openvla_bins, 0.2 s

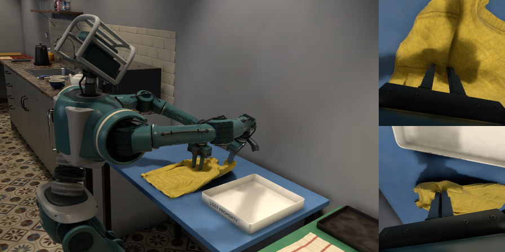R 183 152 1487, -26 79 55, -52 37 -77, 4. L 39 199 1628, -11 93 35, 81 29 -51, 28. Base. Camera 1507, 5 -95 -31

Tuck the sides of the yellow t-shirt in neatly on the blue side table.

128 128 128 128 129 128 3 126 128 129 130 127 131 59 128 128 128
